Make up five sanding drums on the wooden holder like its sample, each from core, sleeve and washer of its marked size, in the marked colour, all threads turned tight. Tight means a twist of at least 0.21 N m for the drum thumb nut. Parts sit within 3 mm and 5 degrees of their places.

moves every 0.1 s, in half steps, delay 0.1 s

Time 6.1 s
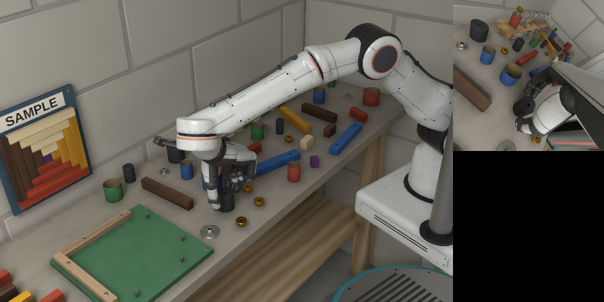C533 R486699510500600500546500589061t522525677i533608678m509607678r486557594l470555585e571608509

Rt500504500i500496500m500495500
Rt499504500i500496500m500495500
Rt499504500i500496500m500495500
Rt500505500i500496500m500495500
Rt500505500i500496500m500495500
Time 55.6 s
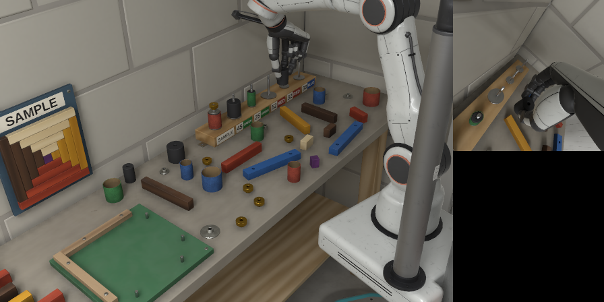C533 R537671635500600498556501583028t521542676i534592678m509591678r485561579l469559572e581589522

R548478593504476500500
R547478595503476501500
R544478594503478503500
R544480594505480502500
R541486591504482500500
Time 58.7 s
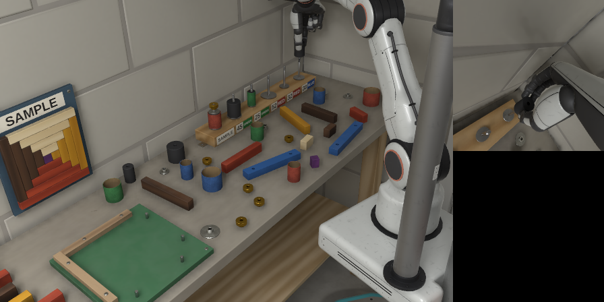C533 R555669682499600501522499598028t522542676i534592678m509591677r485561579l469559572e583602548

R501508497
R501508497
R501508497
R501510497
R499508498
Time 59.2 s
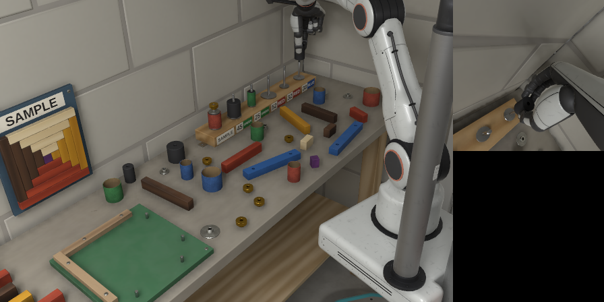C533 R555672682499600501522499598028t522542676i534592678m509591677r485561579l469559572e583602549

hold
R501500497
hold
R502496499t501523493
hold
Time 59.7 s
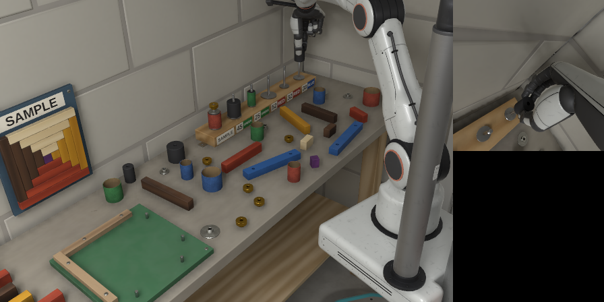C533 R555673682499600501522499598028t522542676i534592678m509591677r485561579l469559572e583602549

R501500497
R501506497
R501516497
R500528500
R500536500
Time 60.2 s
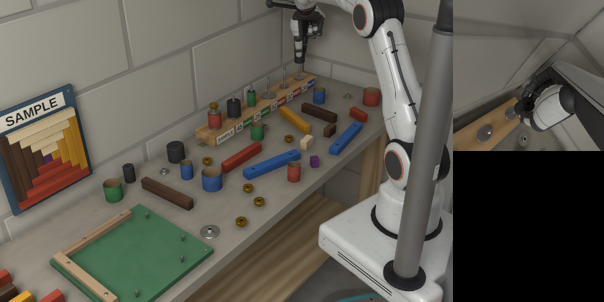C533 R555676682499600501522499598028t521542676i534591678m509591678r485561579l469559572e583602549

R501540497
R501536497503500501500
R500538500
R502532499
R502522499
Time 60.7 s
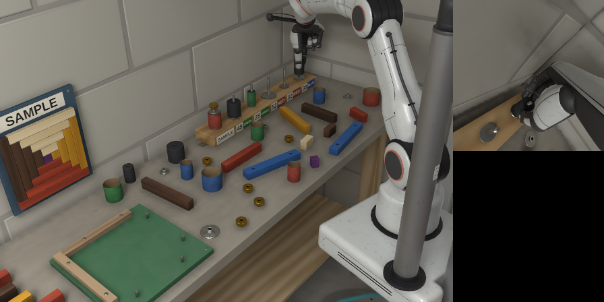C533 R555687682499600501522499598028t521542676i534591678m509591677r485561579l469559572e583603550

R500512500
hold
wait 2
Rt502518495i499492498m500492497
Rt501506499i500497499m500497499
Rt500499500i500501500m500501500
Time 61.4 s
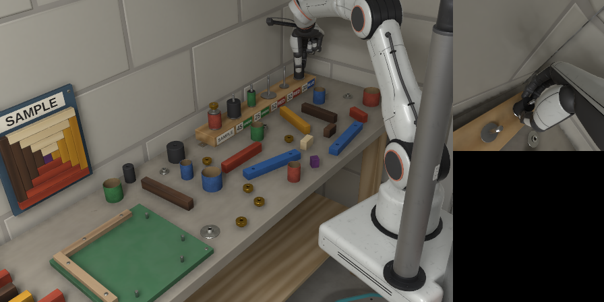C533 R555690682499600501522499597028t520542676i534591678m509591677r485561579l469559572e582603551

Rt500499500
Rt500499500i500502500m500502500
R501498497t500499500i500503500m500503500
Rt501496500i500505500m500505500r500499502l500499502
Rt501495500r500500505
Rt501497500i500503500m500503500r500498505l501497507
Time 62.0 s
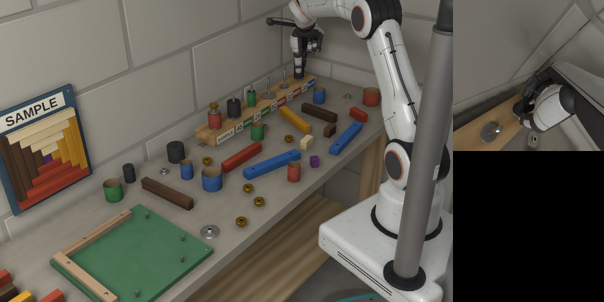C533 R555690682499600502522499598038t521537677i534596678m509596678r485560581l468559573e582603551

Rr500497509l501499504
Rl501498507
Rr500501505l501499506
Rr500500503
Rr500500503
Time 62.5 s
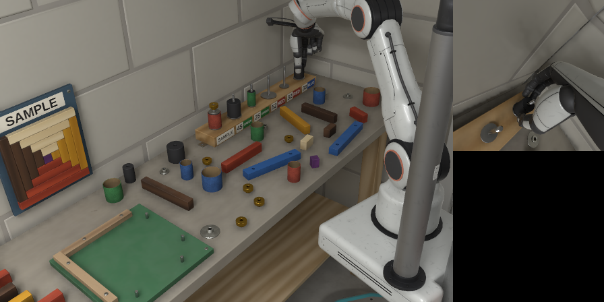C533 R555690682499600502522499598042t521535677i534598678m509598678r486558591l469555583e583603550

Rr500499502l501500501
R501494497t500497500i500503500m500503500
R501480497t500495500i500506500m500506500r500499501
R501462497
R502450495500506500500
R503446492500514500500
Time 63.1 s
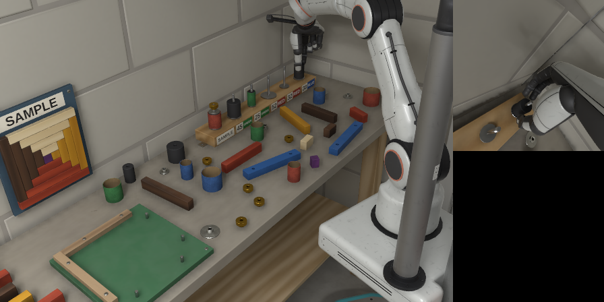C533 R555686682499600502522499598051t521531677i534603678m509603678r486557594l470555584e583603550

R509450479499524498500
R515460463497532499500
R518478451498538501500
R520494444497542499500
R522510443497544497500
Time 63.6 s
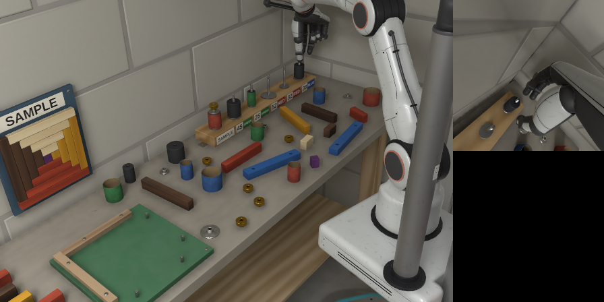C533 R558674675498600502546499589053t521530677i534604678m509604678r486557594l470555584e582599544

R521518446497544497500
R521524446497546499500
R521526446497544499500
R520530448495540498500
R519530453495536498500
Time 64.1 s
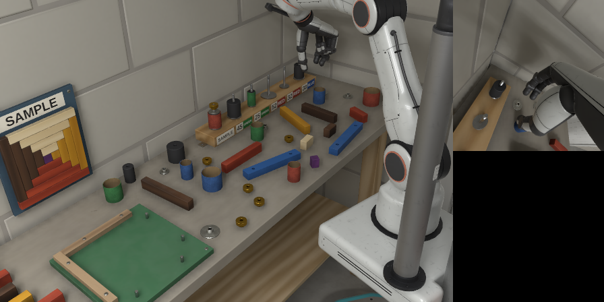C533 R564679660499600502578500562053t521530677i534604678m509604678r486557594l470555584e581596540

R516530461497530499500
R514532466497524499500
R510528476497516499500
R505524487497508499500
R502512495497504499500
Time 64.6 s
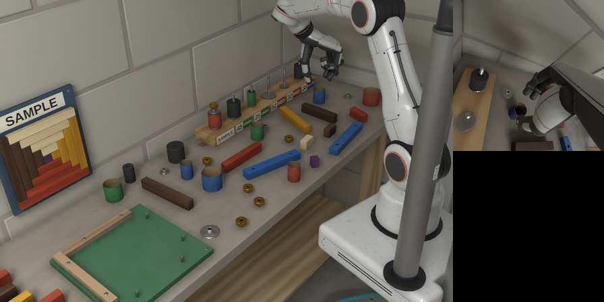C533 R568687651499600501592500540053t521530677i534604678m509604678r486557594l470555584e580597540

hold
hold
R501498497
hold
hold
R504510498
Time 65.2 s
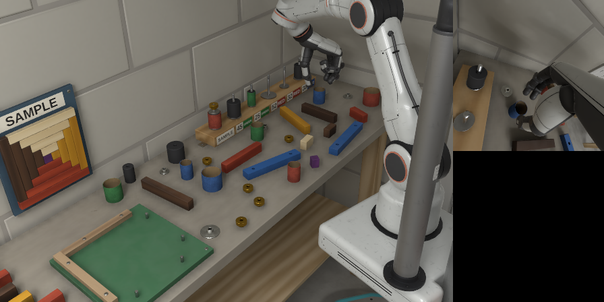C533 R568689650500600500592500538053t521530677i534604678m509604678r486557594l470555584e579597541

R506522498
R506534498
R502536499
R501532497
R501522497
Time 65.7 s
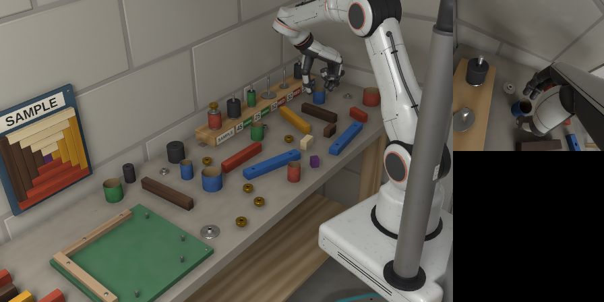C533 R569697650500600500592500538053t521530677i534604678m509604678r486557594l470555584e579599543

R501510497
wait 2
Rt500504500i500498500m500498500
Rt500507500i500495500m500495500
hold
Rt500505500i500495500m500495500
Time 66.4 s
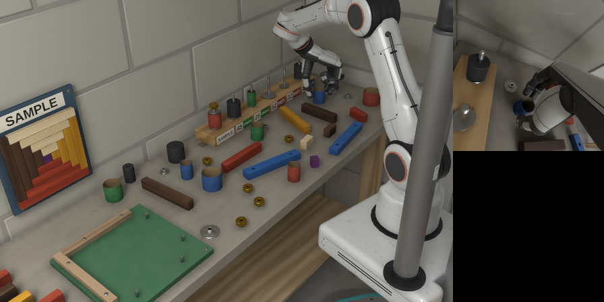C533 R569699650500600500592500538047t521533677i534602678m509602678r486557594l470555584e578599543

Rt500504500i500495500m500495500
Rt500504500i500495500m500495500
Rt500504500i500495500m500495500
Rt500501500i500499500m501500500
Rt501508498i499497499m500497499r500501498l500500499
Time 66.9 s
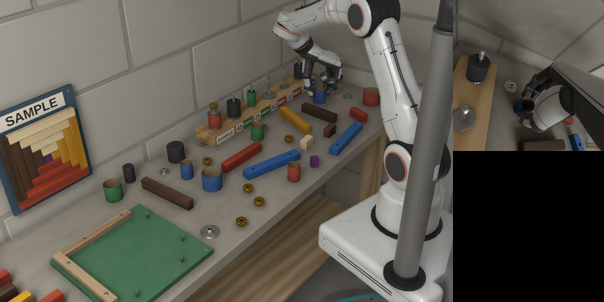C533 R569699650500600500592500538035t521538677i534595678m509595678r486557594l470555584e578599543

Rt502516495i499494498m500494497r500500496l501500496
Rt502520494i499491497m499491496r500500496
Rr500500496l501501496
Ri498490498m500491497r500500496l501501496
Rr500501496
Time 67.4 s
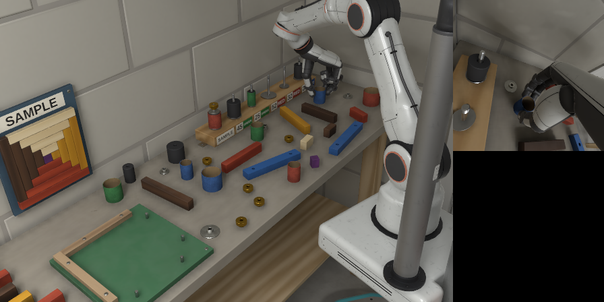C533 R569699650500600500592500538032t522541676i534594677m509594677r486557590l470556580e578599543

Rr500501496l500501497
Rr500501496l500501497
R502490499
R502482499r500501496l500501497
R500476500500498500500
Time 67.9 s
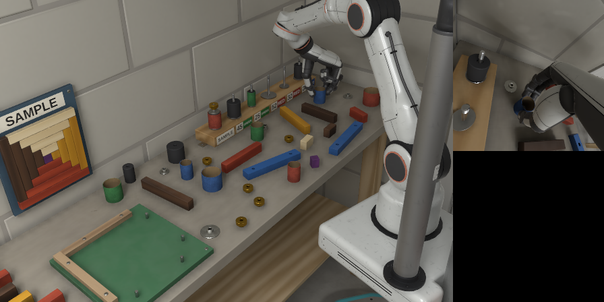C533 R569699650500600500592500538032t522541676i533594678m509594677r486558583l470557575e578599543

R500472500500496500500
R499468503500492500500t501518495r499502498l500501499
R499464509500488500500
R496458517500482500500
R493452525501476502500
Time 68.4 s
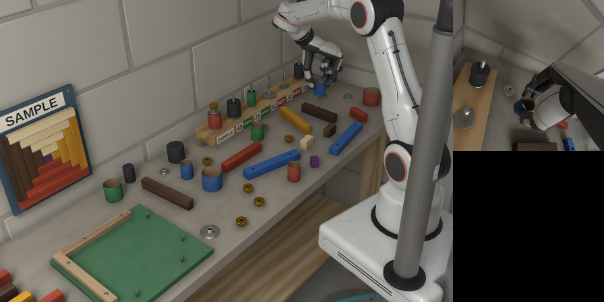C533 R568691651500600500590500544032t521541676i533594678m509594677r486560580l469559572e580597541

R491450534501470502500
R489450541500464500500
R489452546502458499500
R487456547503456501500
R486456549503458503500
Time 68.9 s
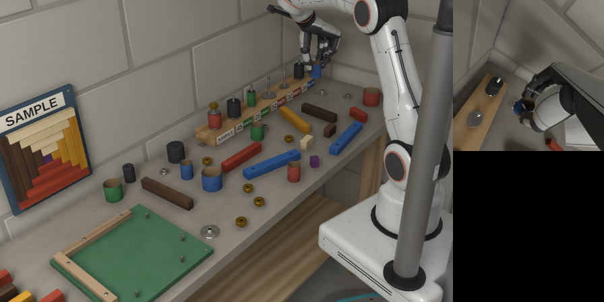C533 R565678661501600499572500569032t521541676i533594678m509594677r486560580l469559572e582596540

R485456552503458503500
R486460549503462501500
R488464548503468501500
R488474544503474503500
R488482540503480503500
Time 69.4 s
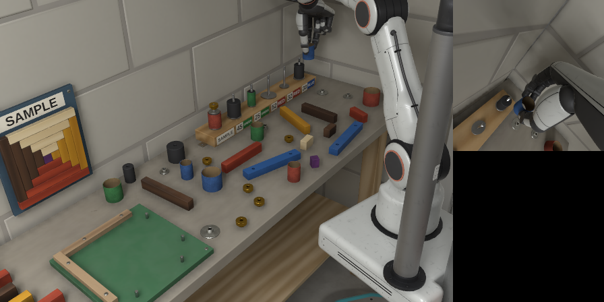C533 R561667675501600499542501591032t521541676i533594678m509594677r486560580l469559572e583599545

R493494529503486501500
R495506519501492502500
hold
R501500502503500501500
R501498497
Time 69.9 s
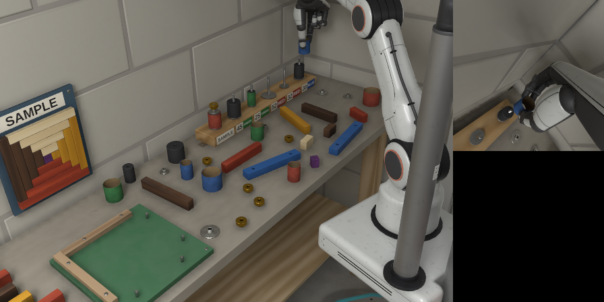C533 R559667683500600499530501595032t521541676i533594678m509594677r486560580l469559572e583603551

hold
hold
hold
R494498496
R486502493503500501500
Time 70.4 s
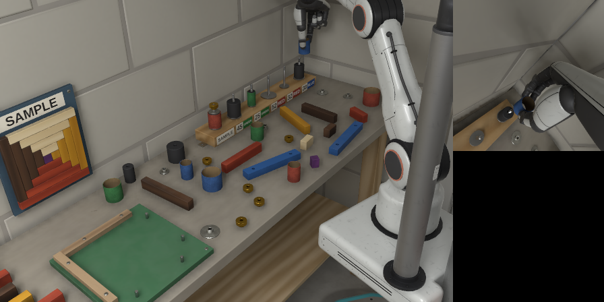C533 R559667683500600500530500595032t521541676i533594678m509594677r486560580l469559572e583603550

R481506491
R481508491503500503500
R486516493t501517496i499490497m499491497r500501499
R496524495
R501528497
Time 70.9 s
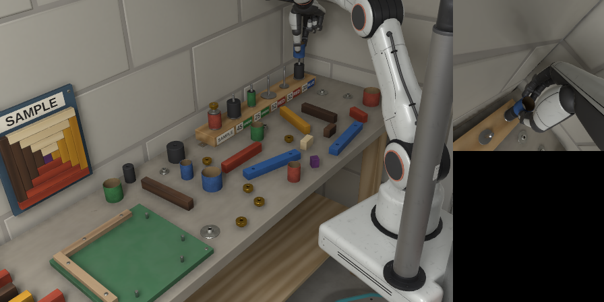C533 R555670681498600502530498595032t521541676i534594678m509594677r486560579l469559572e582601548

R502528499
R502520499
R501510497
hold
hold
